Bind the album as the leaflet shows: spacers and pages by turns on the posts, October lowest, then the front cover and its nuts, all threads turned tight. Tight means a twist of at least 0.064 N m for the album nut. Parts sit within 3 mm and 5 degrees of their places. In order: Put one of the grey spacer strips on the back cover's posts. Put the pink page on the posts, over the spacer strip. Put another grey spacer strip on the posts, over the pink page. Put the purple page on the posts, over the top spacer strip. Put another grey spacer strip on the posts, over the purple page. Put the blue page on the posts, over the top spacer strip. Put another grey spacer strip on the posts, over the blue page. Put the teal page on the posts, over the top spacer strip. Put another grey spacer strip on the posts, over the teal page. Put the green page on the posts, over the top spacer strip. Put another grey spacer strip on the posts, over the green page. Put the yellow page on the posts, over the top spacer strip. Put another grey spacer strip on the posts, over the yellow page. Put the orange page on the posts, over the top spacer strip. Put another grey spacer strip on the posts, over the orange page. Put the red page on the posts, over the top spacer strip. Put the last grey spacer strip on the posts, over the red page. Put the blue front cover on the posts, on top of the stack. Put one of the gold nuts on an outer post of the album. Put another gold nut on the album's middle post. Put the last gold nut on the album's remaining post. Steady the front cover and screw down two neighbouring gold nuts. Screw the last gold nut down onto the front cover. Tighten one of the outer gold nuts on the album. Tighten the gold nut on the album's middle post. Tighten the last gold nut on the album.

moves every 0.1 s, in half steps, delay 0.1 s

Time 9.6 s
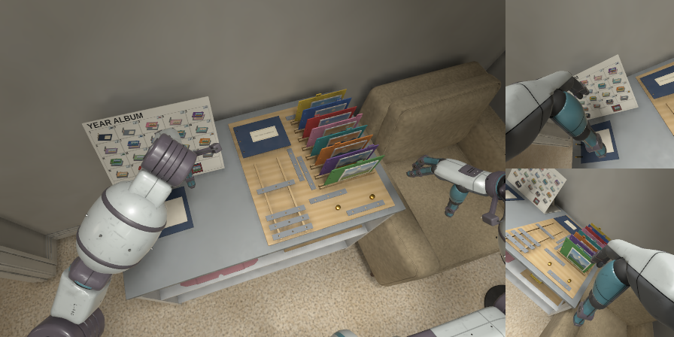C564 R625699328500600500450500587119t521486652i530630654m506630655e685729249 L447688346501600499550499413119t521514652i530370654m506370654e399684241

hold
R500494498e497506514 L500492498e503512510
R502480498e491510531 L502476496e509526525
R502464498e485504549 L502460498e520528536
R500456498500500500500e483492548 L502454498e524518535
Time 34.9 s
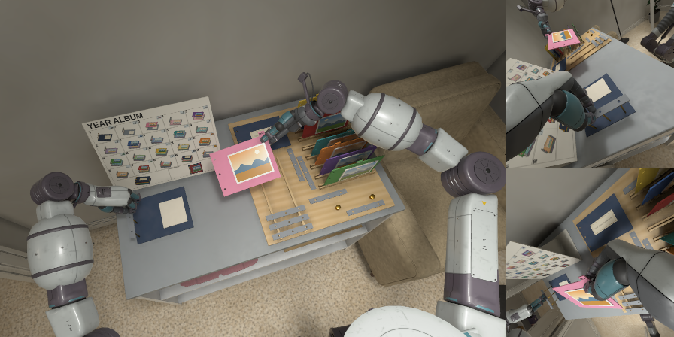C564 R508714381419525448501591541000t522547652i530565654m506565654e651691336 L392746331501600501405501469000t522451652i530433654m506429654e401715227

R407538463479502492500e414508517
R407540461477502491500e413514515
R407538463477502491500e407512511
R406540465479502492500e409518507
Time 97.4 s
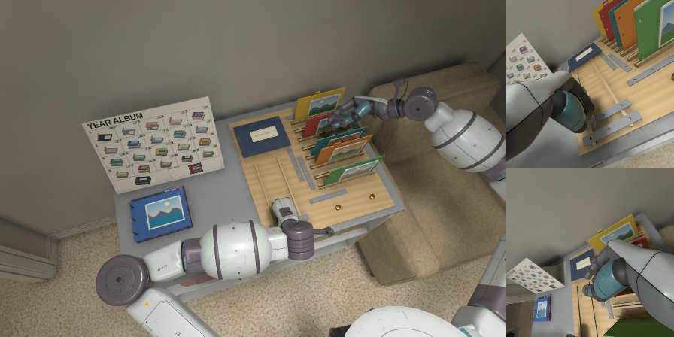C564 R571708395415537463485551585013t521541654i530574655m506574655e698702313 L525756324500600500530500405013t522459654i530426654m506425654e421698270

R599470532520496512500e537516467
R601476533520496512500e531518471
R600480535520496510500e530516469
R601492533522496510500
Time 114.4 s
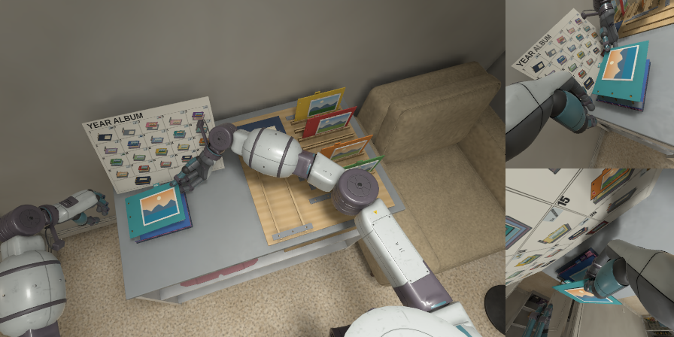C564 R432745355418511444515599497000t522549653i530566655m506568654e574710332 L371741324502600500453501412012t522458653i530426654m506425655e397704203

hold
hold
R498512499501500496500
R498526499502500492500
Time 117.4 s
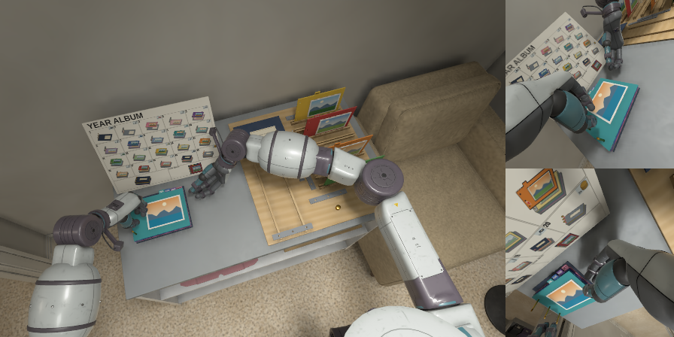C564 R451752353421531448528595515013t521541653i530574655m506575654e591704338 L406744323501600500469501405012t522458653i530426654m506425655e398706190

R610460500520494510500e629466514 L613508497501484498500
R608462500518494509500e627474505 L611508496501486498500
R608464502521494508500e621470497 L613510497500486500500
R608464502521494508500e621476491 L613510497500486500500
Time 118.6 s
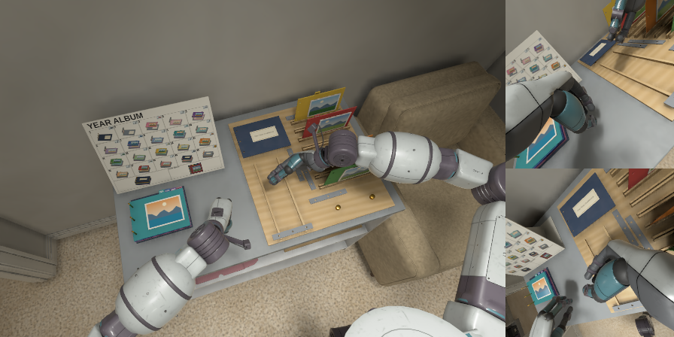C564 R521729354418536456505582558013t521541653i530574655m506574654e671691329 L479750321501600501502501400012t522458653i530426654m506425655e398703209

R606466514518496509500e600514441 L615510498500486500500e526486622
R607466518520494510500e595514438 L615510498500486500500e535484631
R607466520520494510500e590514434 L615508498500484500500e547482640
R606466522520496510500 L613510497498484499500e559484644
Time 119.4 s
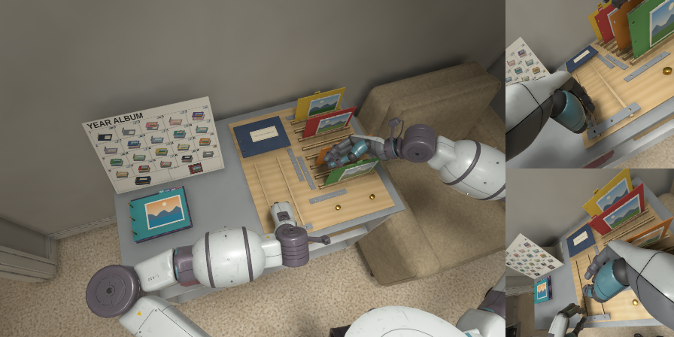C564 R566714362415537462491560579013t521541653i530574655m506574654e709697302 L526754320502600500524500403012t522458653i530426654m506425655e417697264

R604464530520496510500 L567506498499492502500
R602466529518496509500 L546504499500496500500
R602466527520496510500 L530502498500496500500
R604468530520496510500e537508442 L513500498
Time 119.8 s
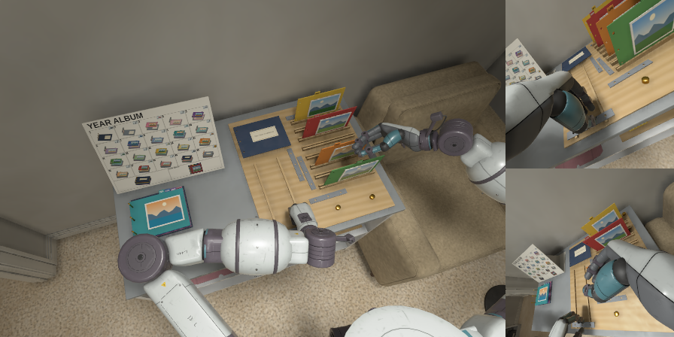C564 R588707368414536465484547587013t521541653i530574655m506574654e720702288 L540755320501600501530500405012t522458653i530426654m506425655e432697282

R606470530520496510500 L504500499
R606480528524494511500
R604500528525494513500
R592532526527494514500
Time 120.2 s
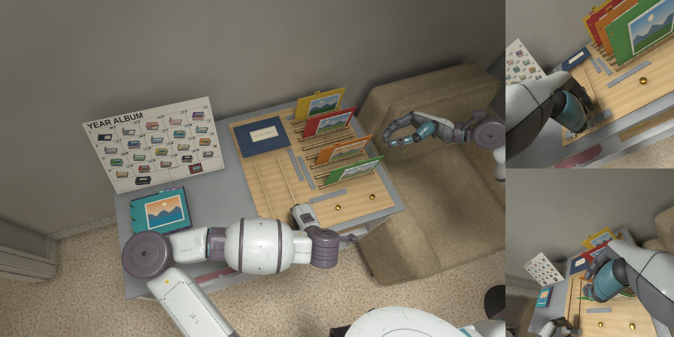C564 R610701374412535468478530593013t521541653i530574655m506574654e727704277 L541755319501600500531500405012t522458653i530426654m506425655e434697285

R573564521529494515500
R540592512525496513500
R513602504520496512500
R501590498516496509500
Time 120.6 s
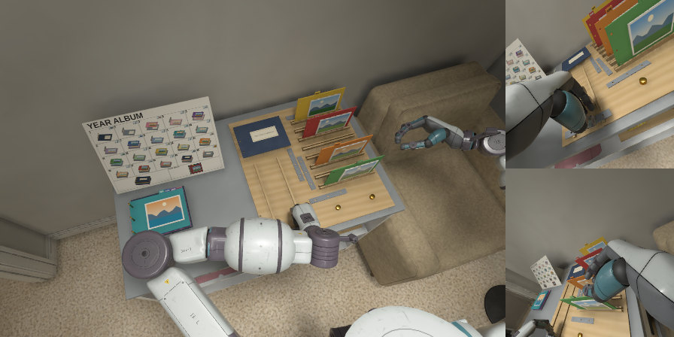C564 R623716378410532471472509596013t521541653i530574655m506574654e731709268 L541755319501600500531500405012t522458653i530426654m506425655e434697285

R499570498513498506500
R499546498507500504500
R498530499504500501500
R500514500502498501500
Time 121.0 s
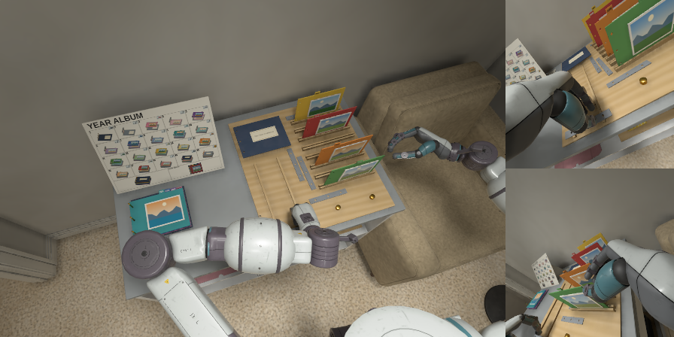C564 R623729378409530472471500596013t521541653i530574655m506574654e732712267 L541755319501600500531500405012t522458653i530426654m506425655e434697285

hold
R500500500500500500500
hold
hold
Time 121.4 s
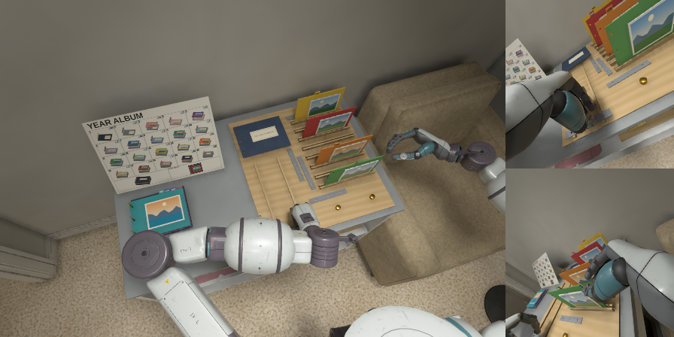C564 R623730378409530472470499596013t521541653i530574655m506574654e731712267 L541755319501600500531500405012t522458653i530426654m506425655e434697285

hold
hold
R483504493 L500510500
R467508484e502492501 L500520500
R459512482e499494504 L498524499
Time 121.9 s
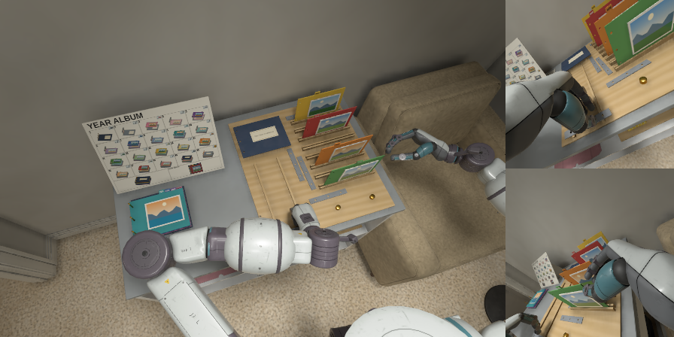C564 R621730377409530472470499595013t521541653i530574655m506574654e731712267 L541757319501600500531500405012t522458653i530426654m506425655e434697285

R460510487 L498520499
R466512488 L501516498e500500500
R477508493 L500512500e500500500
L500506500
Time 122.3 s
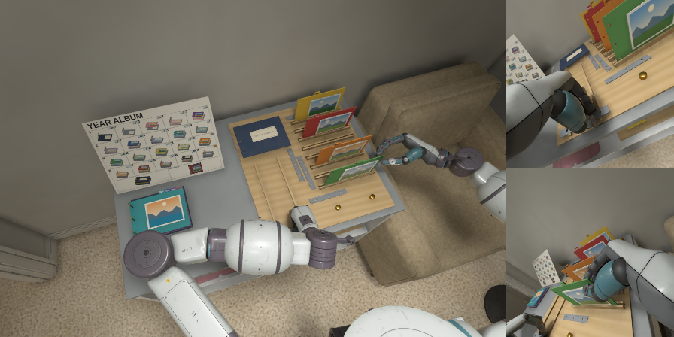C564 R613732374409530472470500596013t521541653i530574655m506574654e731712268 L540761319501600500531500405012t522458653i530426654m506425655e434699285

R498502499
R500498500
hold
Rt500501500i500498500 Lt500499500i500501500m500502500
Rt500504500i500495500m500496500 Li500504500m500505500
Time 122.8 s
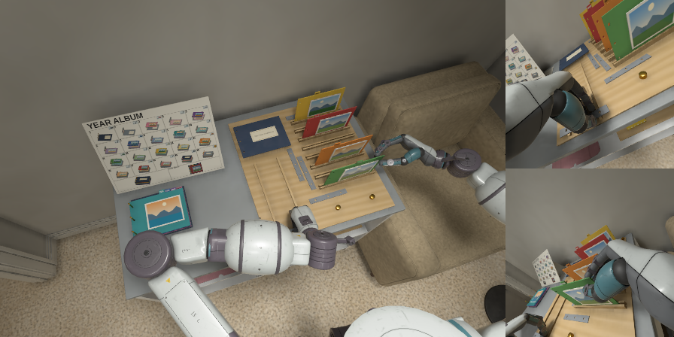C564 R612733374409530472470499596013t521541653i530574655m506574654e731712269 L540761319501600500531500405012t522458653i530426654m506426655e434700285

Ri500495500 Lm500505500
Rt500504500i500494499m500496500 Li500504500m500501500
Rt500504500i500494499m500496500 Li500505500
Rt500504500i500495500m500496500
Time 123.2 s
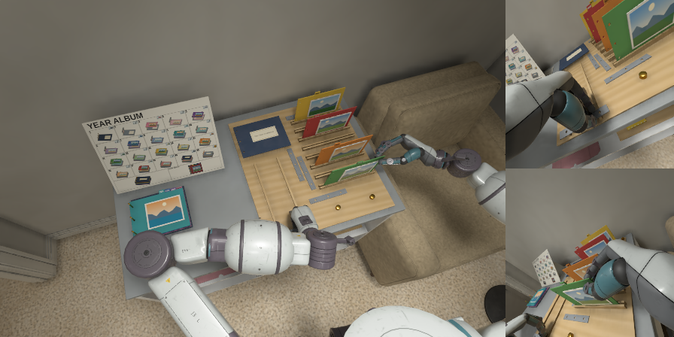C564 R612733374409530472470500596003t522545653i530568654m506570654e731712269 L540761319501600500531500405008t522458654i530430655m506429655e434700285

Rt500499500i500501500m500496500 Li500505500
Rt500504499i500498499m499500500 Lt500494499i500503499m500503499
Rt501514495i500492496m500498498 Lt501489497i500505497m500505498
Rt502523492i499486495m500495497 Lt501486496i500507497m500506498
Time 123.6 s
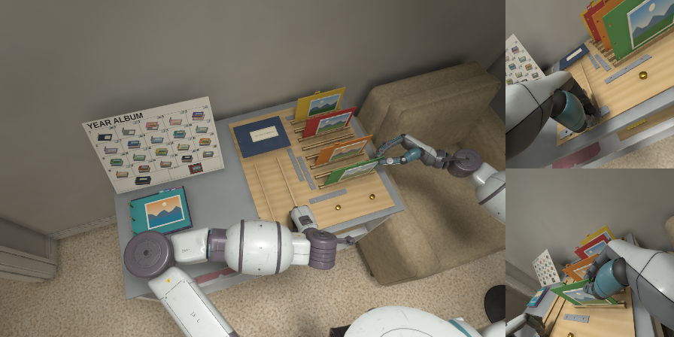C564 R612733374409530472470499596001t522546653i530566654m506568654e731712269 L540761319501600500531500405003t522456653i530434655m506430654e434700285

Rt503524491i499485494m501493497
Lt501492498i500504499
Ri500484493 Lt501490497i500505498
Rm500493496
hold
R500496500 L500500500
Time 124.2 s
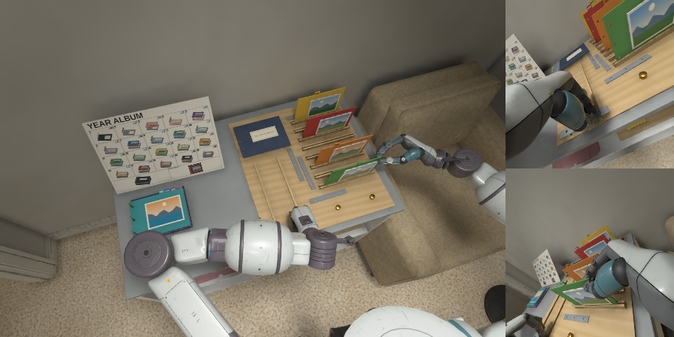C564 R612733374409530472471500596000t522548653i531565654m506567654e731712269 L540761319501600500531500405000t522453653i530435654m506431654e434700285

R500480500 L491488502500504500500
R500460500498500499500 L477476502500508500500t501492498i499504499m500503499
R498436493493500496500 L446474501500514500500t500494498i499502499
R492422483485500494500 L417482499500522500500e410496391
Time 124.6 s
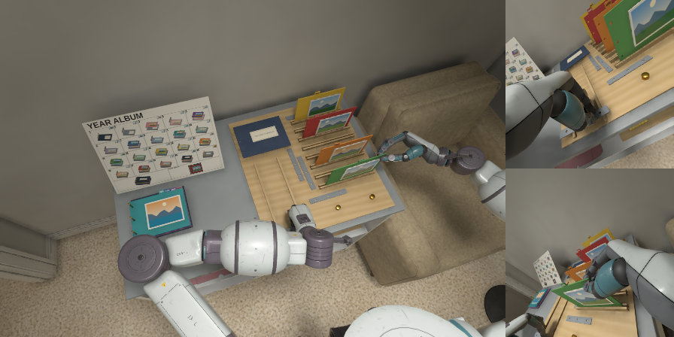C564 R613727374409530472471501596000t522548653i531565654m506567653e731711268 L537758320500600500527500404000t522453653i530435654m506431655e431698282

R463432475477502491500 L399484498501528498500i500503499e399504359
R433452473470502489500 L392484500501532498500t501492497i500504498e402508341
R410478474468502487500 L387486501500532500500t501491497i500505498m501504498e414514336
R400494478470502487500 L387486503500532500500e432514339
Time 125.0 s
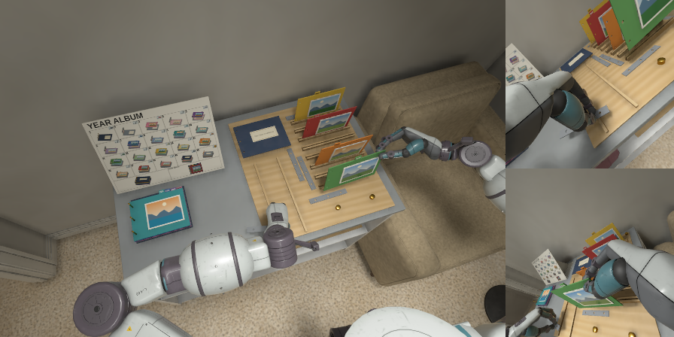C564 R603715368411531467473520594000t522548653i531565654m506567653e730708270 L516755319501600500506500400000t521453652i529435654m505431655e412699255

R396506477472502490500 L385486501500532500500e447514343
R395508476472504490500 L385484501501534498500e461514352
R395512476472504490500 L385484501501534498500e471514363
R394512478474502488500 L385482501501532498500
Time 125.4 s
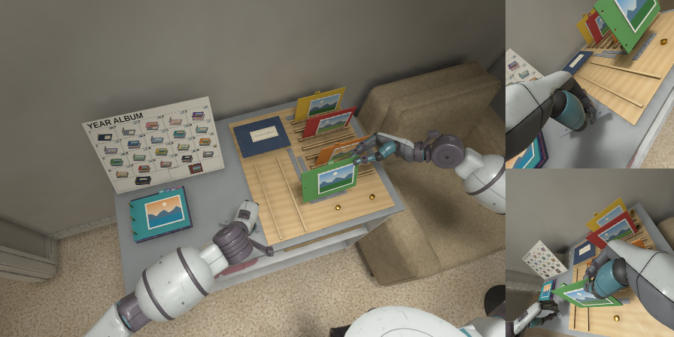C564 R581716363413531463478542588000t522548653i531565654m506567653e723705284 L493751319501600500481500402000t521453652i529436653m506430655e400702223

R395516480474502488500 L387484501500532500500
R395516482474502490500 L387486501500532500500
R395514482474502490500e430472576 L387486501500532500500
R394514484474502488500e422464576 L387486501498532499500
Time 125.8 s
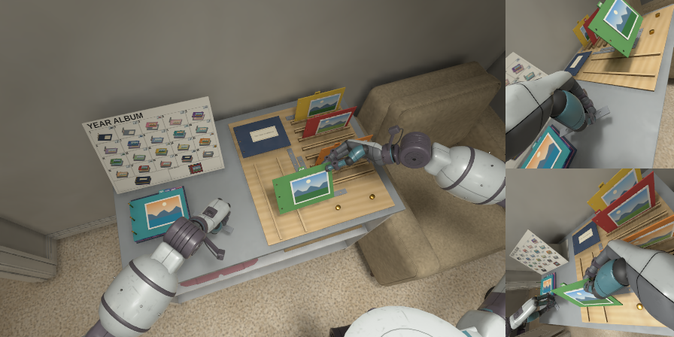C564 R559720359415530458483560578000t522548653i531565654m506567653e711701300 L469748320502600501458501409000t521453652i529436653m506430655e397704202

R393514488474504488500e416468574 L387486501498534499500
R392516492472504488500e408476574 L389486502500534500500
R393514496472502490500e403480570 L389486502499532502500
R392514498474502490500e398478565 L389484502499532502500
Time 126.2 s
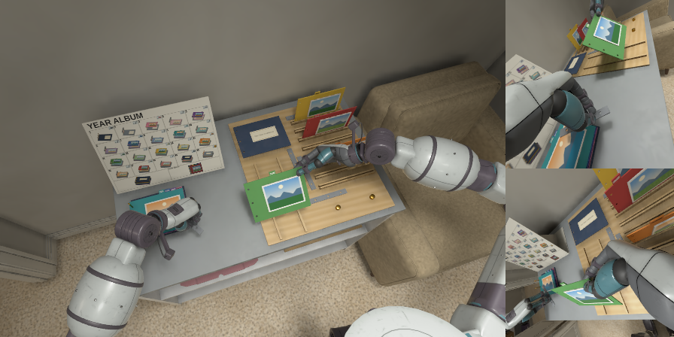C564 R536723356416529454490576565000t522548653i531565654m506567653e693695316 L445745320503600501438502422000t521453652i529436653m506430655e397705194

R394516501474502488500e396484560 L389484502498534501500
R395514503474504488500e391486554 L389484502498534501500
R393516509474504488500e388494549 L389488502498534501500
R393514511474502490500e384496544 L389488502499534502500
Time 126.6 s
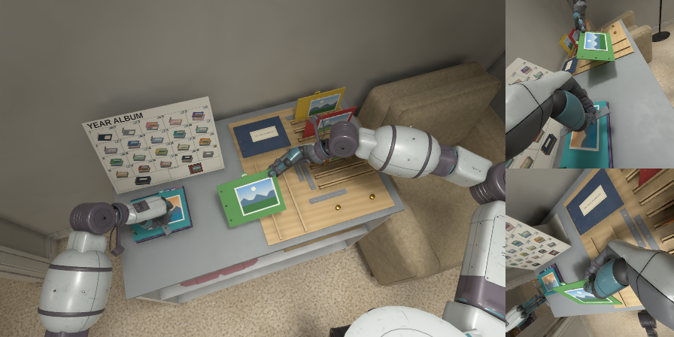C564 R513726357418526450498587549000t522548653i531565654m506567653e670691330 L421741320503600500420503440000t521453652i529436653m506430655e397705197

R395516512474502490500e383502537 L394492501499534502500
R395514512476504489500e381502530 L402498501497532503500
R394516513476504489500e376508525 L427512502497528503500
R394514513474504490500e372512519 L454522501497522503500
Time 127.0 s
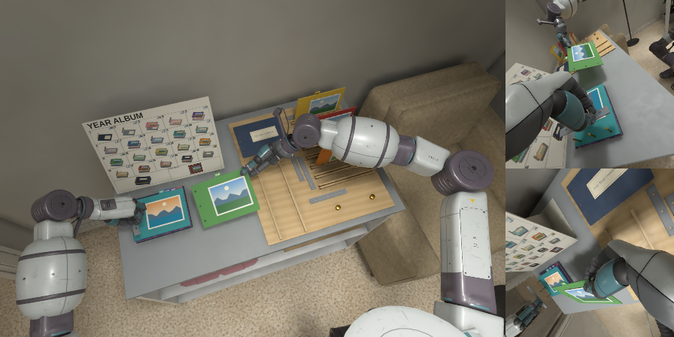C564 R491729359419523446506595531000t522548653i531565654m506567654e644691338 L399740320504600501408504460000t521453652i529436653m506430655e398704207

R399516511474504490500e376516512 L479526500497516503500
R405514510477504491500e384514504 L494524500497510503500t501493498i500503499m500504498
R421510508481502493500 L501514502t501494498
R440508506485502494500 L502504501i500502499m500503498
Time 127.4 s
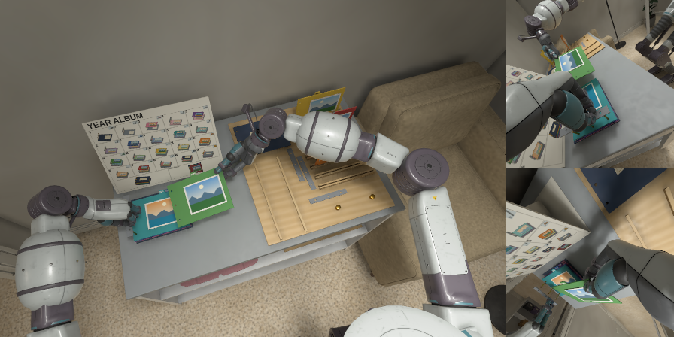C564 R470732362419519444513598513000t522548653i531565654m506567654e618694341 L395745320503600500405503470000t522453652i530436654m506430655e398704212

R460506503490502497500
R474502503494502498500
R487502502
hold
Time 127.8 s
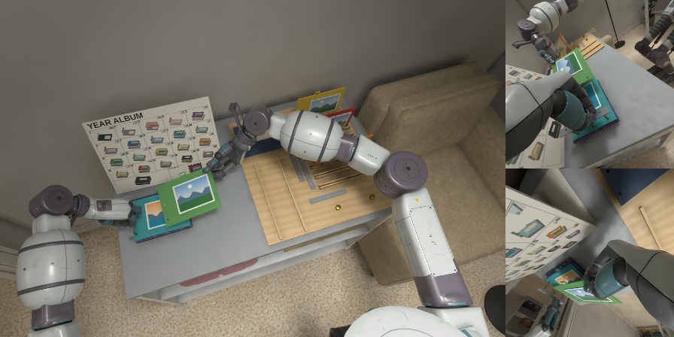C564 R462733363420517443517598506000t522548653i531565654m506567654e604697340 L395745320502600499405502470000t522453652i530435653m506430654e398704213

hold
hold
L500502500
L500506500501500498500
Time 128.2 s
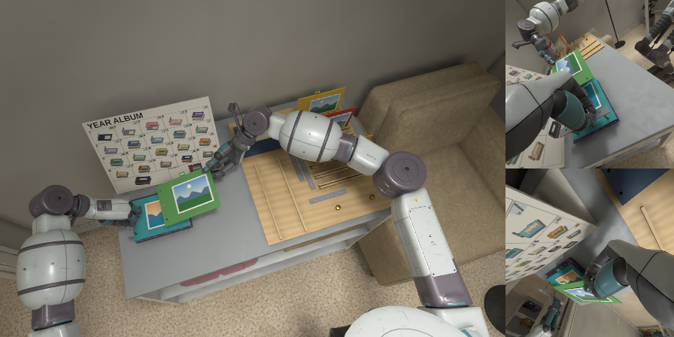C564 R461733363419517443516598507000t522548653i531565654m506567654e603697340 L395745320502600499405502470000t522453652i530435653m506430654e398704213

L500508500499498496500
L500508500499498496500
L502506501499498496500
L502506501
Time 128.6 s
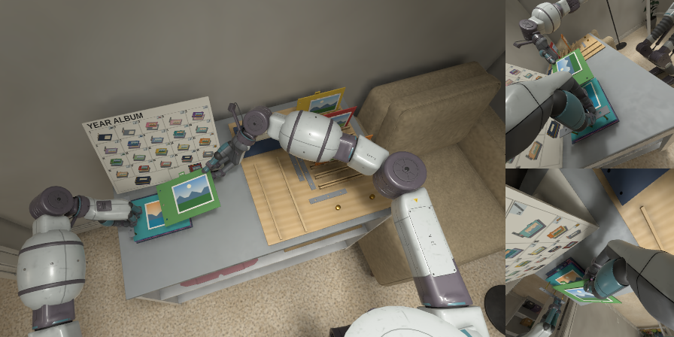C564 R461733363419517443516598507000t522548653i531565654m506567654e604697340 L395747320505600499405504469000t522453652i530435653m506430654e398705213

L500506500
Rt503523491i498484493m501493497
L501504498
L501504498
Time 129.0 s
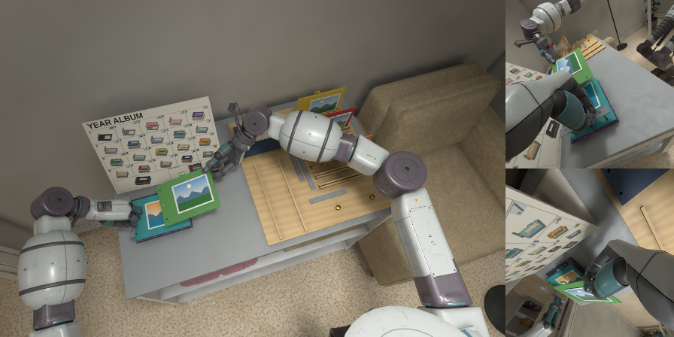C564 R461733363419517443516598507000t522548653i532565654m506568654e604697340 L395747320506600499405505469000t522453652i530435653m506430654e398705213

L500504500
L500504500
hold
L500500500
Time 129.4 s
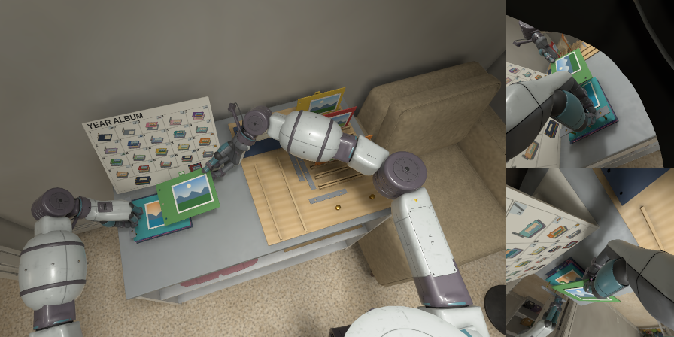C564 R461733363419517443516598507000t522548653i532565654m507568654e604697340 L395749320506600499405505469000t522453652i530435653m506430654e398705213

hold
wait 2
L500514500
L500528500
L500536500
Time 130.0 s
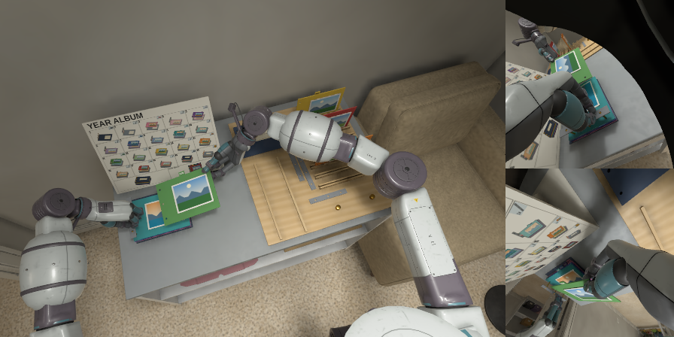C564 R461733363419517443516598507000t522548653i532565654m507568654e604697340 L395750320506600499405505469000t522453652i530435653m506430654e398706213

L500534500501500498500
L500526500
L500518500
hold
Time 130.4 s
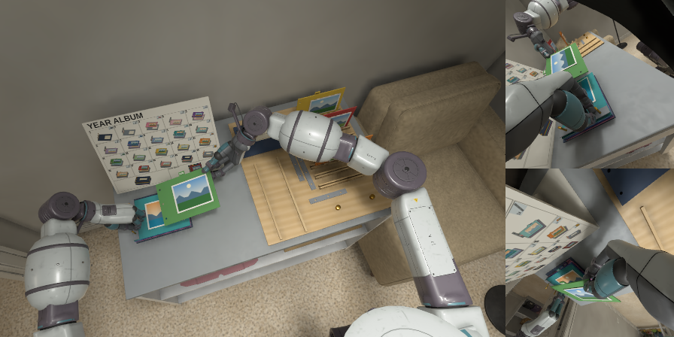C564 R461733363419517443516598507000t522548653i532565654m507568654e604697340 L395757320506600499405506469000t522453652i530435653m506430654e398708212

L500502500
hold
Rt504523491i497483493
Lt500495498m500503499
Lt500497499i500499500m500501499
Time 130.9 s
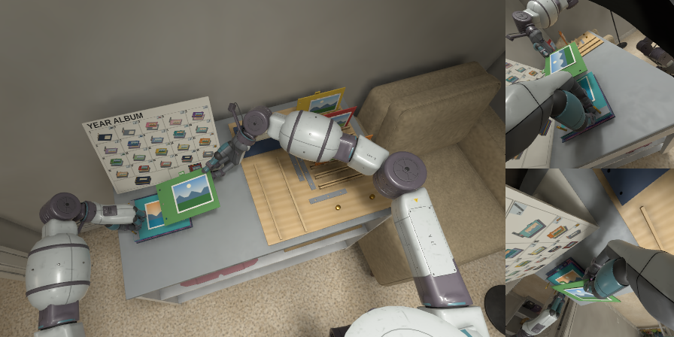C564 R461733363419517443516598507000t522548653i531565654m507568654e604697340 L395757320506600499405506469000t522453652i530435653m506430654e398708212

Ri499484493 Lt500502500i500494501m500498500
Lt500506501i500491501m500496500
Li500492501m500495500
Lm500497500
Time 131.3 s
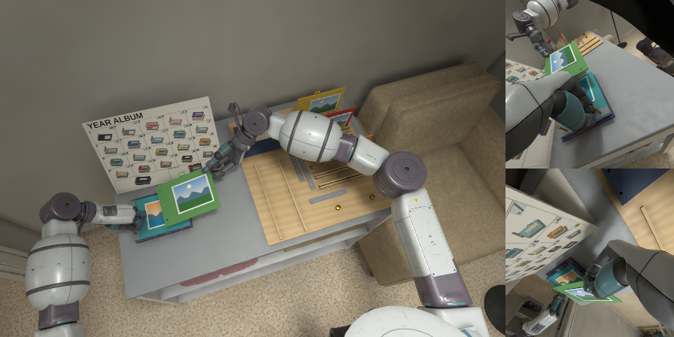C564 R461733363419517443516598507000t522548653i530564654m507568654e604697340 L395757320506600499405506469005t522454652i530430654m506428654e398708212

L500496500
L500480500e500486500
L500462500e500482500
L496440501500496500500
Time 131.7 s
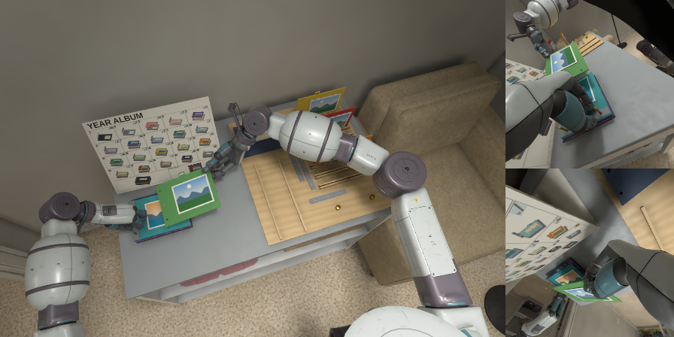C564 R461733363419517443516598507000t522548653i531564654m507568654e604697340 L395756320506600499405506469012t522458653i530426655m506425654e398707212

L489434501500490500500
L478452504499480502500
R497500497 L467482505499470502500
R479502494496500501500e478498496 L460496507499464502500
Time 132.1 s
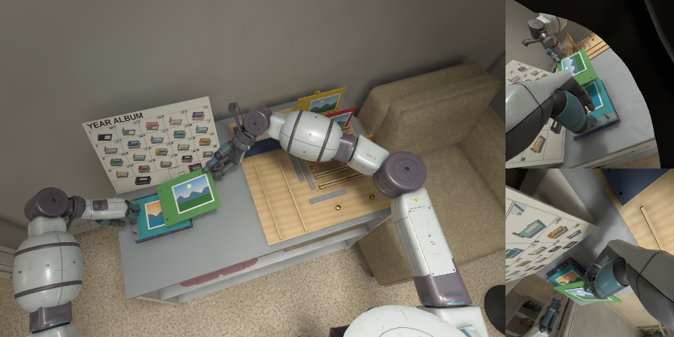C564 R461733363419517443516598507000t522548653i531564654m507568654e604697340 L393744320506600499408505461012t522458653i530426655m506425654e398704212

R457504490494500500500 L460498507499464502500
R431506480494500500500 L460496507501464502500
R414510473490500499500 L460498507501464502500
R402510470487502501500 L460496507501466502500
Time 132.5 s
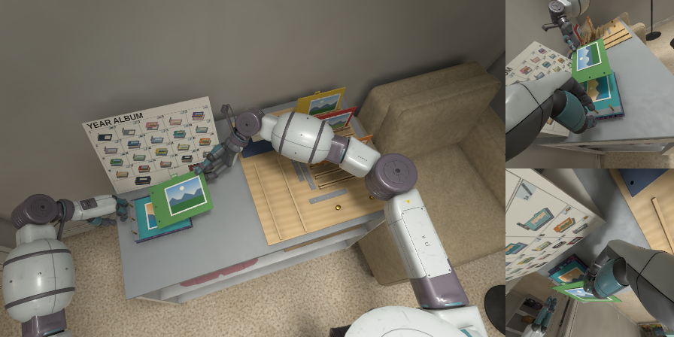C564 R453733361419515443516599503000t522548653i531564654m507568654e595698338 L385743322505600500421504439012t522458653i530426655m506425654e398704208

R406516473487502501500e401538469 L462496508501466502500
R431528480490502499500e425540472 L465496507501466502500
R460536488492502500500 L467496505501468502500
R485532496 L474496503499474502500
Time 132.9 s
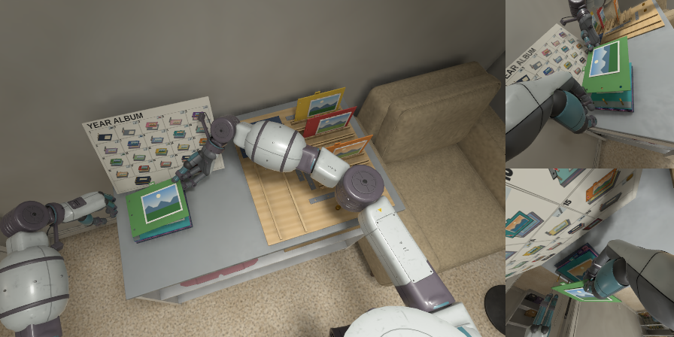C564 R434737355420511442517598495000t522548653i531564654m507568654e575705332 L376742324504600501439503421012t522458653i530426655m506425654e397704204

R496524499498502501500 L482496505499482502500
R500512500 L486498504501488502500
R500504500 L491500502501492502500
L496500499
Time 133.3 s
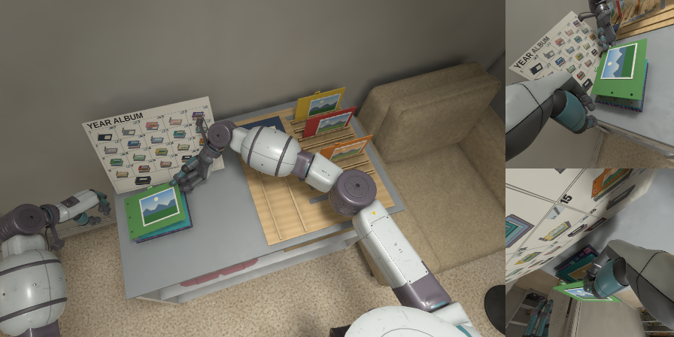C564 R432742355419509442517598492000t522548653i531564654m507568654e572710331 L372742325502600501452502412012t522458653i530426655m506425654e397704203

hold
hold
hold
hold
R499504502498502499500
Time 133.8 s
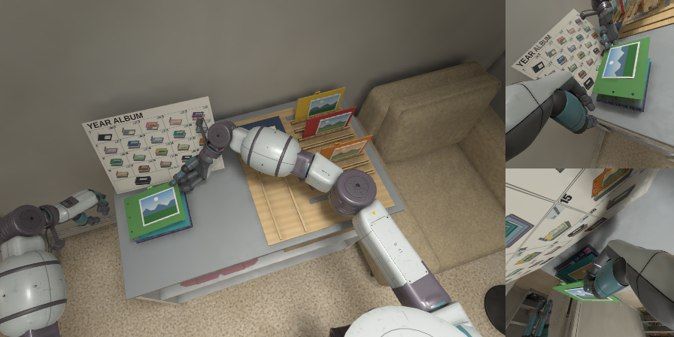C564 R432742355419509442517598493000t522548653i531564654m507568654e572710331 L371742325502600501453502412012t522458653i530426655m506425654e397704202

R499510504498504499500
R499510504
hold
R500504500
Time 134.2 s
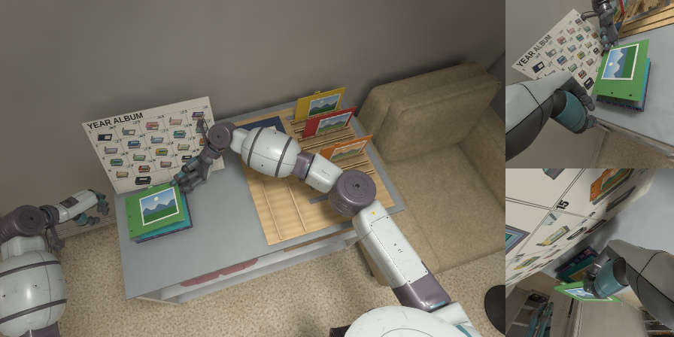C564 R432744355418509444517598492000t522548653i531564654m507568654e572710331 L371742325502600501453502412012t522458653i530426655m506425654e397704202

R500506500
R502506501
R500506500
hold
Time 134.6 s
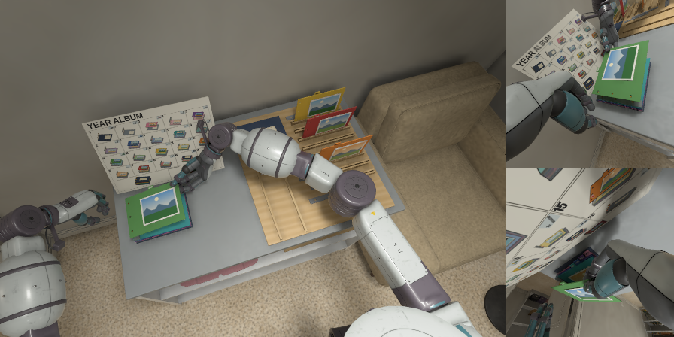C564 R432745355418509444517598492000t522548653i531564654m507568654e572711331 L371742325502600501453502412012t522458653i530426655m506425654e397704202

hold
hold
R500504500501500496500
R498510499502500492500
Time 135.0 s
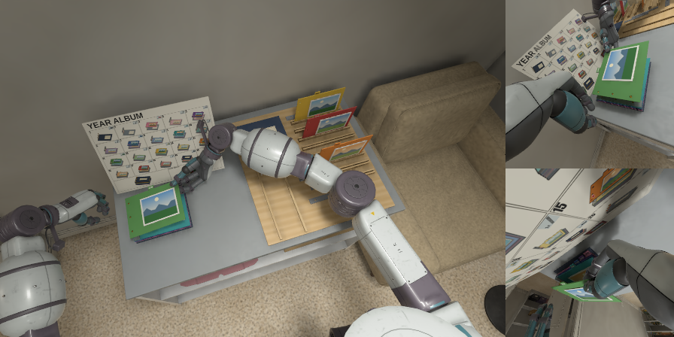C564 R432745355418510444517598492000t522548653i531564654m507568654e572711331 L371742325502600501453502412012t522458653i530426655m506425654e397704202

R497512497502500492500
R497510497502500492500
R498508499502500492500
R498506499502500494500
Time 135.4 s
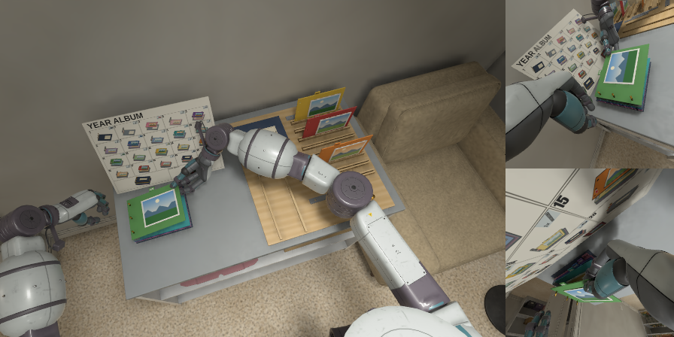C564 R432748355419515444523597494000t522548653i531564654m507568654e570710330 L371742325502600501453502412012t522458653i530426655m506425654e397704202

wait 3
Rt503512496i499492496m500496498
Rt501500500i500499500m500499500
Rt500499500i500501500m500501500
hold
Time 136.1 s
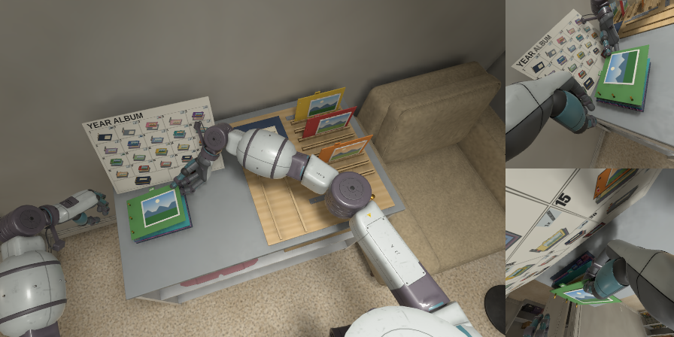C564 R432748355419517444525597494000t522546653i531565655m507568654e569710330 L371742325502600501453502412012t522458653i530426655m506425654e397704202

Rt500500499i500501500m500501500
Ri500502500m500501500
Rt501496500i500505500m500505500
Rt501495500i500508500m500506499
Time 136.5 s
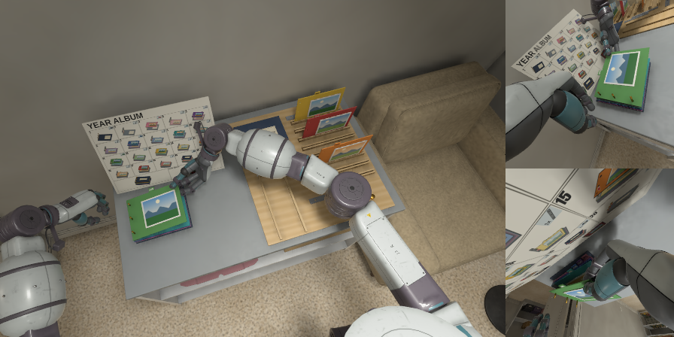C564 R431748355419517444525597494003t521545653i531567654m506571655e569710330 L371742325502600501453502412012t522458653i530426655m506425654e397704202

Rm500506499
Rt500499500i499504500m499504500
R502504499505500497500m499501500 L512502501500498500500
R505510497510498495500t499501500m499499500 L532502503500496500500
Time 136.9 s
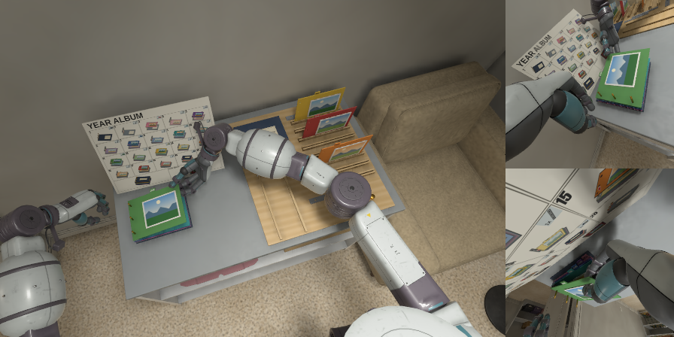C564 R431749355419518444525597494015t522541653i530574654m506578654e569710330 L371742325502600501453502412012t522458653i530426655m506425654e397704202

R512514495515498492500m500498500 L559504506500492500500
R521520491519498491500 L582506511500490500500
R537516494519498493500e550492521 L600508514500490500500
R556506499511498497500m500498500 L608506514502488501500
